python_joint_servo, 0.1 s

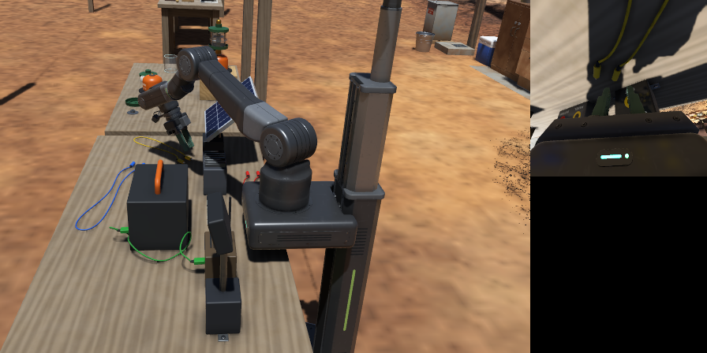R joints 54 80 36 -13 90 155, 342 -576 57, -43 21 -88, -44 -90 0, 30. Torso joints 540. Base. Camera 308 1271 864, -13 -88 -45, -99 12 6
arm.servo_j([0.938, 1.395, 0.627, -0.220, 1.565, 2.713])
arm.gripper.move(0.030)
torso.move(0.540)
base.move(0.000, 0.000, 0.000)

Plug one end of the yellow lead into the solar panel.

arm.servo_j([0.948, 1.411, 0.601, -0.192, 1.579, 2.756])
